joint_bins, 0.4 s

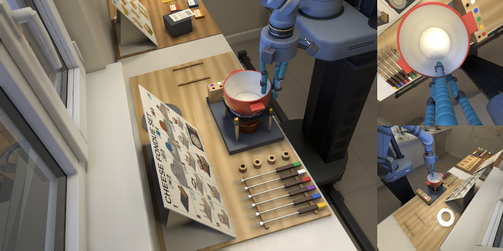R joints 22 -90 23 109 -19 56 47, 351 254 995, 6 -2 -100, 16 -99 3, 29. Torso joints 793. Base. Camera 694 929 1662, -7 -68 -73, -96 24 -13

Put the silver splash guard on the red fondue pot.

118 146 107 111 116 175 104 159 128 128 128 128
